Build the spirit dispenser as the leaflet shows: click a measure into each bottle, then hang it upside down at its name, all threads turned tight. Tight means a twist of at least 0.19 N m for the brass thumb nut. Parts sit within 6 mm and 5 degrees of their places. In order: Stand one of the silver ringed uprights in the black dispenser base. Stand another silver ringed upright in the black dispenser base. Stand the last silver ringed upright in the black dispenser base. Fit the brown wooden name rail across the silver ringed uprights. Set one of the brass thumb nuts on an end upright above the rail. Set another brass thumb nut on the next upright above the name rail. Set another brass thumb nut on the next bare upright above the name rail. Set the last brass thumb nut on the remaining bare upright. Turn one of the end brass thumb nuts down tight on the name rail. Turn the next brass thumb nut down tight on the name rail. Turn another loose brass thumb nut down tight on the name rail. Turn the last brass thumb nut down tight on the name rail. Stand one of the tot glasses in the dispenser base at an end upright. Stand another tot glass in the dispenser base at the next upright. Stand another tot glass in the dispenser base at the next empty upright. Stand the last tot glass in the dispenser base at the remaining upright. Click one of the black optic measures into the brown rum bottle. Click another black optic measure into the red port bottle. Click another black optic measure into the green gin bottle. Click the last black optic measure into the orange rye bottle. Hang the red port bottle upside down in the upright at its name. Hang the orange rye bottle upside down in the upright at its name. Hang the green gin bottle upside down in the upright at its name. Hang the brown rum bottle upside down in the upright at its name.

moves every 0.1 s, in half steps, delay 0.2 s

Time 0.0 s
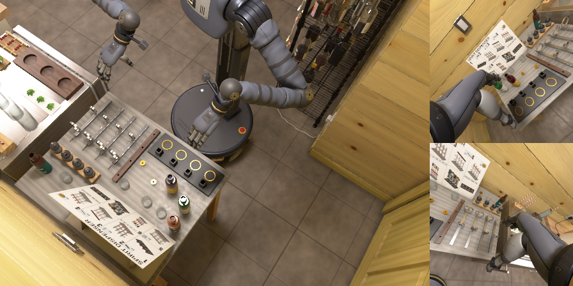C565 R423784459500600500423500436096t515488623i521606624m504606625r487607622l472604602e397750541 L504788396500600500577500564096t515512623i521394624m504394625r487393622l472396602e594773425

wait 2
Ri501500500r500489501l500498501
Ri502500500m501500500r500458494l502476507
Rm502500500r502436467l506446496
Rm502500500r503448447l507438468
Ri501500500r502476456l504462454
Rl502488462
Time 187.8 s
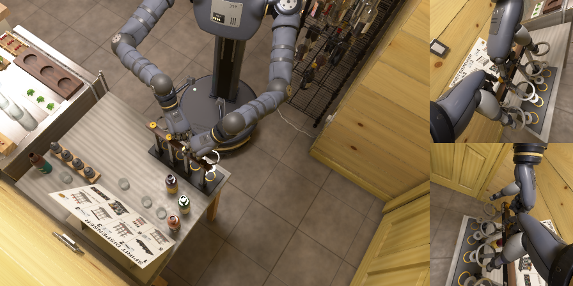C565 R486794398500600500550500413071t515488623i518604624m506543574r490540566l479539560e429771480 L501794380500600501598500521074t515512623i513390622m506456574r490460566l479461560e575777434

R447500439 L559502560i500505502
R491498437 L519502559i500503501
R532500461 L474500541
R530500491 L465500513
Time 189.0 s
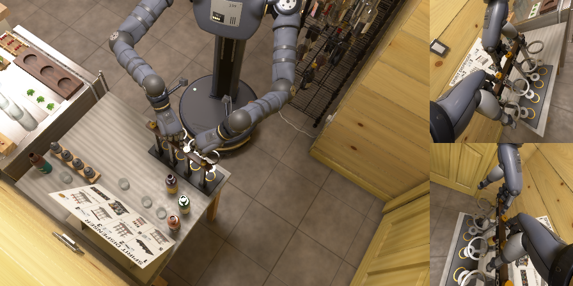C565 R480794396500600499548500412070t515488623i511601625m506543574r490540566l479539560e427770481 L506794382500600500598500521068t515512623i514403626m506456574r490460566l479461560e580780434

R522500512i503510497 L477498493
R491500527i499505498 L508498479i502500501
R459500529i497503499 L538498474i501505502
R441498485 L558500513i500506503
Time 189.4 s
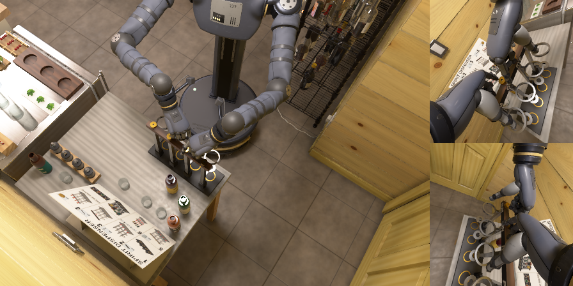C565 R486794398500600500550500413071t515488623i519603625m506543574r490540566l479539560e428771480 L500794380500600501598500521075t515512623i515389621m506456574r490460566l479461560e575777434

R447500439i498499500 L558502561e575548514
R491500437 L518502562
R531498459 L474500541
R531498490 L465500513
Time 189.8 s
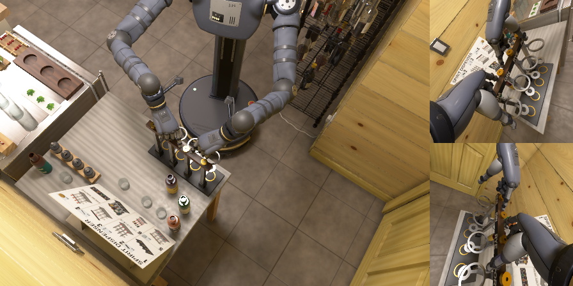C565 R475794395500600500550500413072t515488623i516606624m506543574r490540566l479539560e426770482 L510794383500600500598500521073t515512623i515394623m506456574r490460566l479461560e584782435

R511500514 L482498490
R500500526 L496500479
R501500528 L503500475i498496498
R509500525i504496502 L498502475i498492497
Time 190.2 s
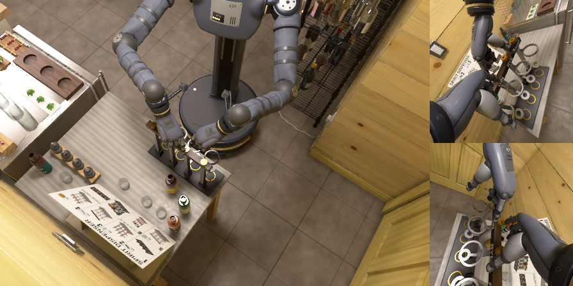C565 R479794391500600500549500413073t515488623i513608622m506543574r490540566l479539560e430769478 L506794387500600500598500520070t515512623i517398625m506456574r490460566l479461560e582782435

R517500523i506497502 L486500478i498490497
R527500516 L475502487i498487496
R534502509i508503500 L469500496i500486495
R535504506i506507498 L470498498i503490496
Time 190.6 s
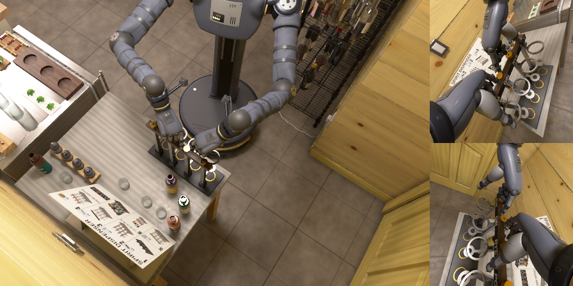C565 R479793396500600499548500412070t515488623i511602624m506543574r490540566l479539560e427771481 L506794382500600500598500521068t515512623i514402626m506456574r490460566l479461560e580779434

R525502510i503508497 L480500491i503496498
R494500525i499504499e479498516 L511500476i501501501
R459500529i497501500 L539500473i501502501
R439498487 L557500516i500502501
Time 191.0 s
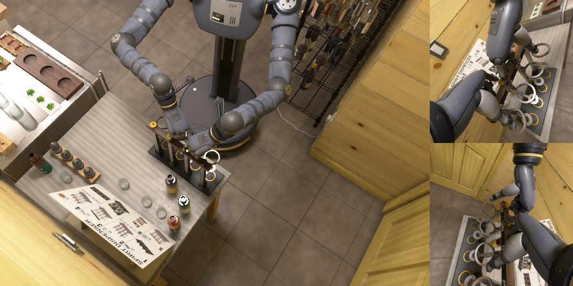C565 R486794398500600500549500413071t515488623i519605624m506543574r490540566l479539560e429771480 L500794380500600500598500521074t515512623i515391622m506456574r490460566l479461560e575777434

R445500440i498498500 L556500562i500502501
R491500437 L518500562
R534498460i499500500 L475500539
R531500490 L467500512
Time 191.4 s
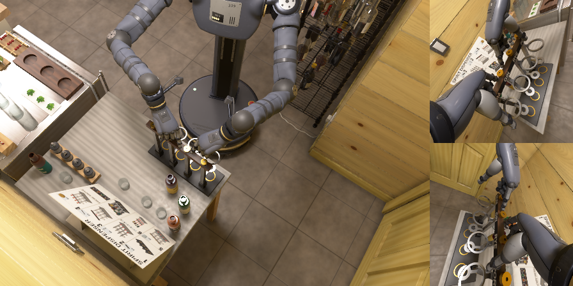C565 R475794395500600500550500413072t515488623i516605624m506543574r490540566l479539560e426770482 L510794384500600500598500521073t515512623i515394623m506456574r490460566l479461560e584782435

R509500513 L481500488
R498500527 L496500479
R501500528 L504502476i498496498
R511500524i505496502 L498502475i498492497
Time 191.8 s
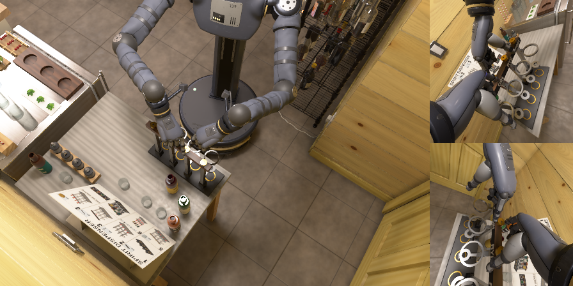C565 R479794391500600500549500413073t515488623i513608622m506543574r490540566l479539560e430769478 L506793387500600500598500520070t515512623i517398625m506456574r490460566l479461560e582782435

R518500521 L486500478i498490496
R527502516i507500501 L475500487i498487496
R531504508i507504500 L467500497i500485495
R530502507i505508498 L469498496i503489496
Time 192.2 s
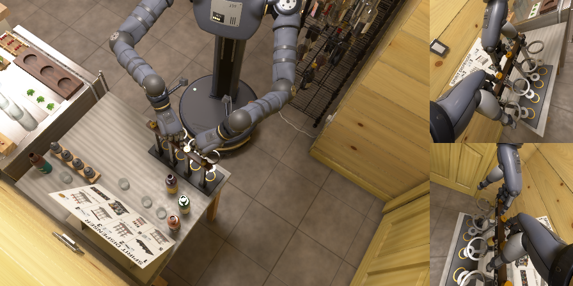C565 R480793396500600499548499412069t515488623i511601625m506543574r490540566l479539560e427770481 L506794382500600500598500521068t515512623i514403626m506456574r490460566l479461560e580780434

R524500511i502509497 L479500492i504494498
R494500525i499504498 L511500476i502502501
R461500527i497503499 L539498473i501505503
R441500485i497503499 L556498514i500506503
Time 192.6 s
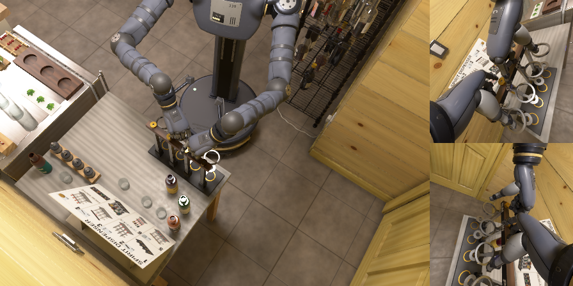C565 R486794398500600500550500413071t515488623i519604625m506543574r490540566l479539560e428771480 L500794380500600500598500521075t515512623i515388621m506456574r490460566l479461560e575777434

R440500443e508478486 L559500560
R467498452e512484485 L541502550
R491498482e506494494 L516502518
hold
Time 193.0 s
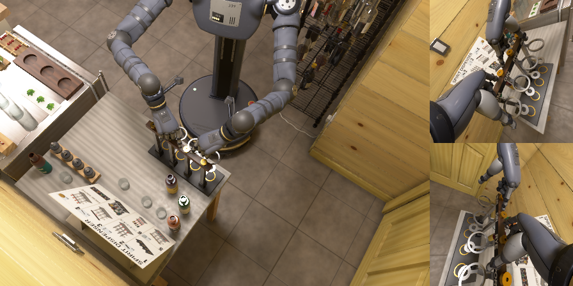C565 R474794395500600500550500413072t515488623i516605624m506543574r490540566l479539560e426770482 L510793383500600500598500521072t515512623i515394624m506456574r490460566l479461560e584782435

hold
hold
hold
R504500500
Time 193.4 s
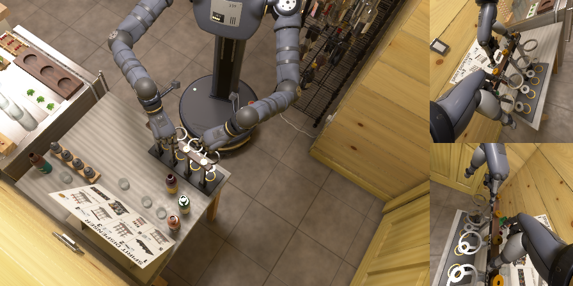C565 R473794393500600500550500413072t515488623i516605624m506543574r490540566l479539560e426769481 L512794386500600500598500521072t515512623i515394624m506456574r490460566l479461560e586783435

R504500500 L502500499
hold
hold
hold
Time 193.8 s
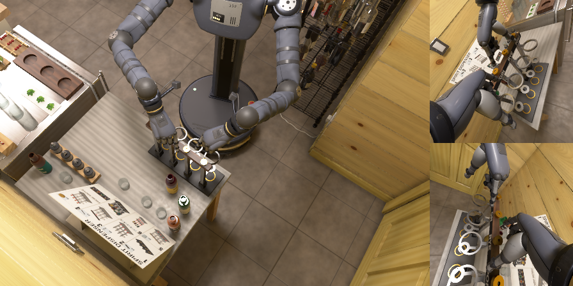C565 R474794393500600500550500413072t515488623i516605624m506543574r490540566l479539560e426769481 L513794385500600500598500521072t515512623i515394624m506456574r490460566l479461560e586783435

hold
R523500488 L478500514
R543500478 L457500525
R534500490 L466500510
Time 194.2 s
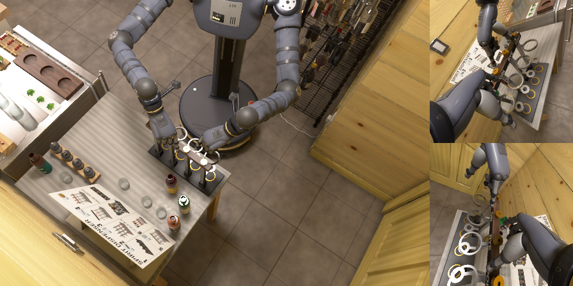C565 R474794393500600500550500413072t515488623i516605624m506543574r490540566l479539560e426769481 L512794386500600500598500521072t515512623i515394624m506456574r490460566l479461560e586783435

R512500511 L487498487
R502500525 L499500477
R499500529 L503502475
R507500526 L496502474i497492497
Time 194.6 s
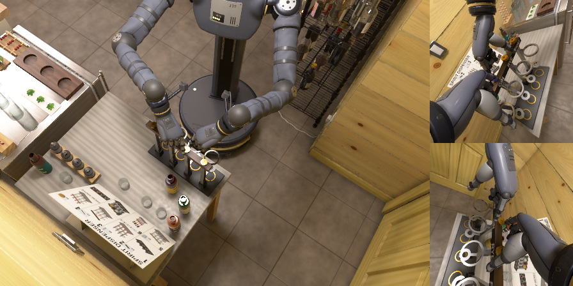C565 R479794392499600500549500413073t515488623i512607623m506543574r490540566l479539560e430769478 L506793387500600500598500520070t515512623i518399626m506456574r490460566l479461560e582782435

R518500521i505499501 L488500477i497491496
R529500515i507501501 L478500488i497487495
R533502507i508504500 L469500496i499485495
R530502507i506509498 L469498496i502487496
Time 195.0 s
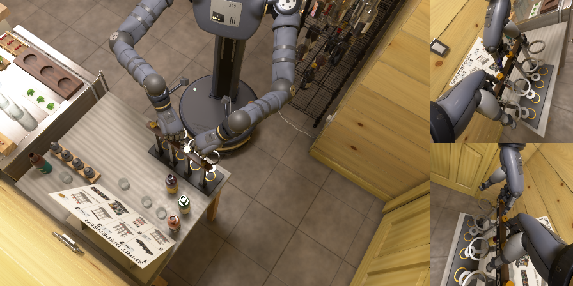C565 R481793397500600499548499412069t515488623i512600625m506543574r490540566l479539560e427770481 L506794381500600500598500521068t515512623i513402625m506456574r490460566l479461560e580780434

R521500510i503510497 L477498493i503492497
R490500525i498502499 L509500477i502502501
R460500530i496500500 L539498473i502506503
R442500487 L559498515i501506503
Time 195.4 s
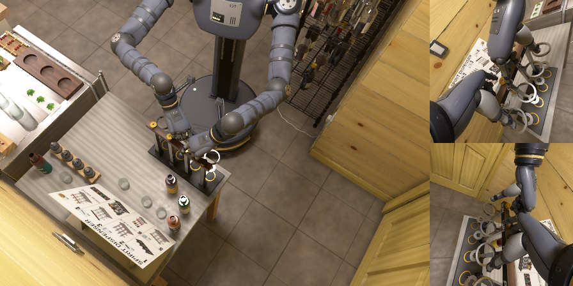C565 R486794399500600500550500413073t515488623i519607624m506543574r490540566l479539560e429771480 L501794380500600500598500520075t515512623i514388621m506456574r490460566l479461560e575777434

R445500440 L556500562
R490498435 L516502563
R533498458i500501500 L475502539
R531500490 L467500512
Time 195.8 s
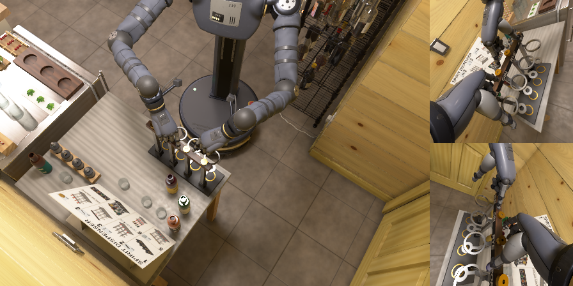C565 R475794393500600500550500413071t515488623i515605624m506543574r490540566l479539560e426770482 L511794385500600500598500521072t515512623i515394624m506456574r490460566l479461560e584782435

R510500515 L482500490
R500500526 L496498479
R501500528e479500516 L503500475i498496498
R510500527i504496502 L497502473i498492497
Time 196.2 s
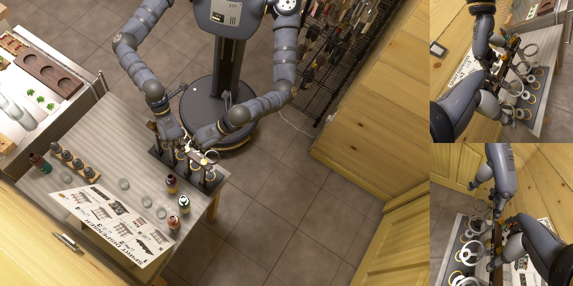C565 R479794392500600500549500413074t515488623i513609622m506543574r490540566l479539560e430769478 L506794387500600500598500520070t515512623i517399626m506456574r490460566l479461560e582783435

R519500523i505497502 L486502478i498490496
R527502516i507499501 L476502489i498487495
R533504507 L469500496i500486495
R534504505i506507499 L469498496i503487496
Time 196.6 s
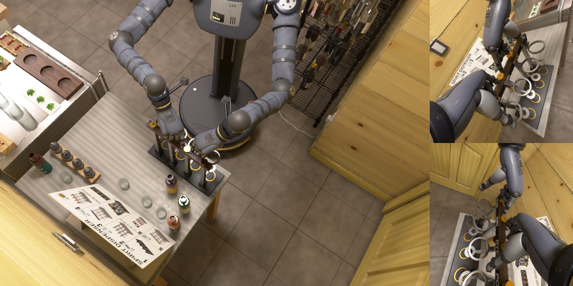C565 R480793397500600499548499412069t515488623i512600625m506543574r490540566l479539560e427770481 L505794381500600500598500521069t515512623i513401626m506456574r490460566l479461560e580780434

R524500511i503510497 L479498492i504490496
R493500526i500505499 L509500477i502498499
R460500530i497501500 L538498474i501504502
R442498487 L557498516i500506503
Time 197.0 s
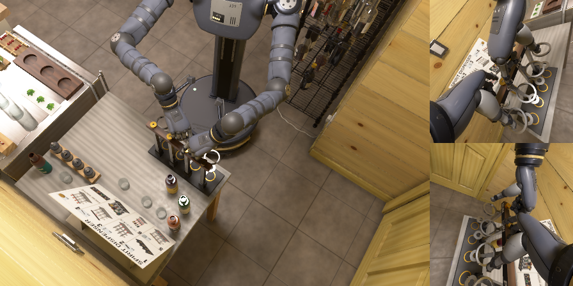C565 R486794399500600500550500413072t515488623i519606624m506543574r490540566l479539560e428770480 L501794379500600500598500521075t515512623i515388621m506456574r490460566l479461560e574777434

R445498440 L558502561e577548513
R490500435i499500500 L518502562
R533500458 L475502539
R531500490 L465500513
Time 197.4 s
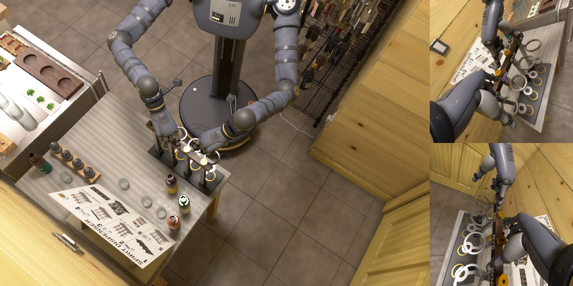C565 R475794393500600500550500413071t515488623i516604624m506543574r490540566l479539560e426770482 L511794385500600500598500521073t515512623i515394623m506456574r490460566l479461560e584782435

R510500515 L482500490
R500500526 L496498479
R501500528 L503500475
R510500527i504497502 L497502473i497492497
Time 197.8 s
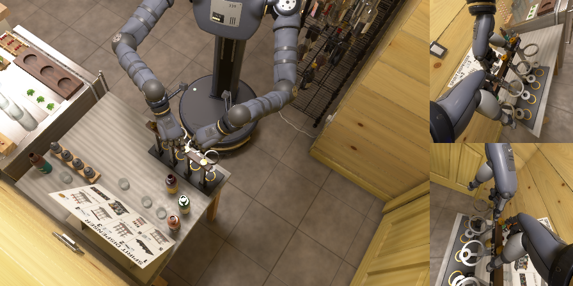C565 R479794392500600500549500413073t515488623i512609622m506543574r490540566l479539560e430769478 L506794387500600500598500520070t515512623i517399626m506456574r490460566l479461560e583782435

R519500523i506498502 L486502478i497490496
R527500516 L475502487i498488495
R533502507i508504500 L469500496i500487495
R531500504i504508498 L470498498i502488496
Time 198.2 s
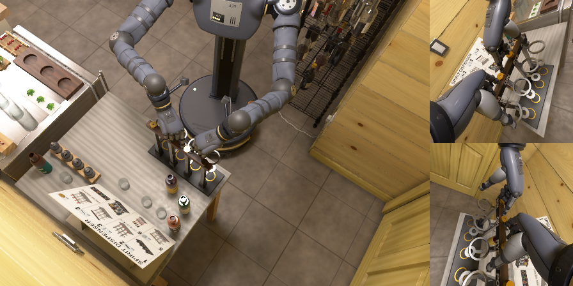C565 R481794397500600499548500413069t515488623i513599626m506543574r490540566l479539560e427770481 L505794381500600500598500521069t515512623i513400625m506456574r490460566l479461560e580779434

R524500511i502509497e501494497 L477498493i503489496
R491500527i498503499 L508498479i503495498
R459498529i497500500 L538498474i501503501
R442500487 L556500514i500504502
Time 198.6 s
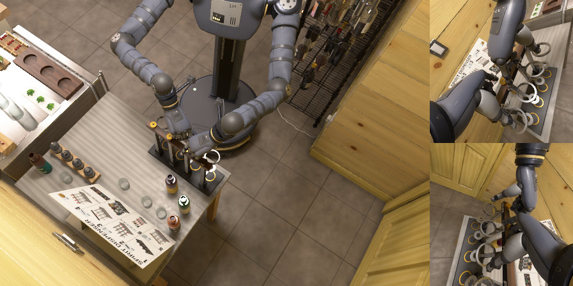C565 R486794399500600500550500413072t515488623i519605624m506543574r490540566l479539560e428770480 L501794379500600500598500521075t515512623i514390622m506456574r490460566l479461560e575777434

R445500440 L558502561
R491500437 L520502561
R533500458 L475500539
R531500490 L465500513
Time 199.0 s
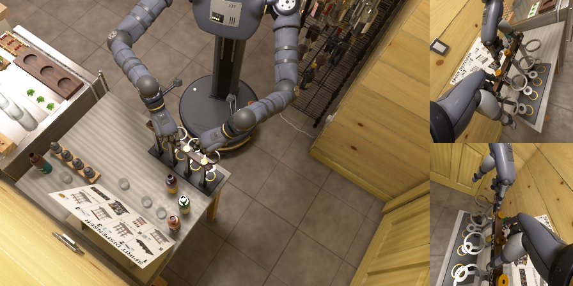C565 R475794393500600500549500413071t515488623i516604624m506543574r490540566l479539560e426770482 L511794385500600500598500521072t515512623i515394624m506456574r490460566l479461560e584782435

R510500515 L482500490
R500500526 L496500479
R501500528 L503502475
R510500527 L497502473i498492497
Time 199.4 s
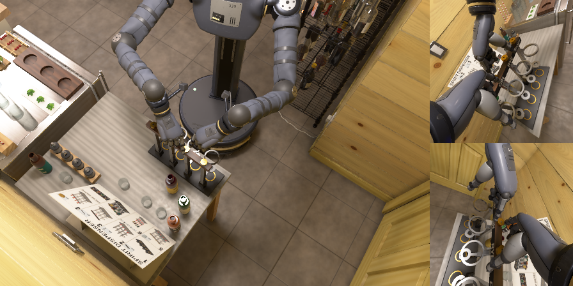C565 R479794392500600500549500413072t515488623i513607623m506543574r490540566l479539560e430769478 L506794387500600500598500520070t515512623i517400625m506456574r490460566l479461560e582783435

R519500523i505500501 L486500478i498491497
R529500515i507502500 L475500487i499488496
R533502507i507505499 L469500496i501487496
R535504506i507509498 L472500497i503490496
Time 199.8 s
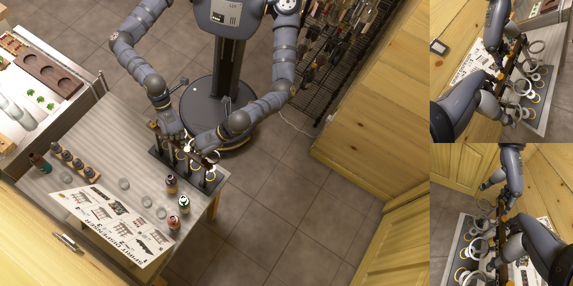C565 R480793397500600499548499412069t515488623i512600625m506543574r490540566l479539560e427770481 L505794381500600500598500521070t515512623i513399625m506456574r490460566l479461560e580780434

R526502512i505511497 L482500490
R494500525i500505498 L512500474i501502501
R461500527i497499500 L538498474i500503501
R442498487i496499500 L556498517
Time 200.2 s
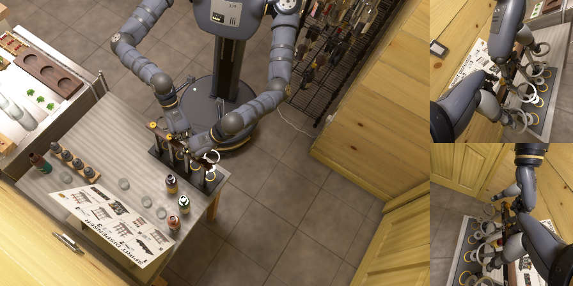C565 R486794399500600500550500413073t515488623i520608623m506543574r490540566l479539560e428771480 L501794379500600500598500520074t515512623i515391622m506456574r490460566l479461560e575777434

R440500443 L559500560
R466500450i499501499e512482485 L543502549
hold
hold
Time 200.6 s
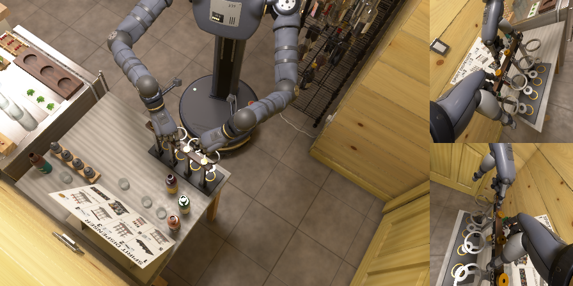C565 R474794394500600500550500413072t515488623i515605624m506543574r490540566l479539560e426770482 L512794384500600500598500521072t515512623i515394623m506456574r490460566l479461560e584782435

R495500503
L497500502
hold
hold
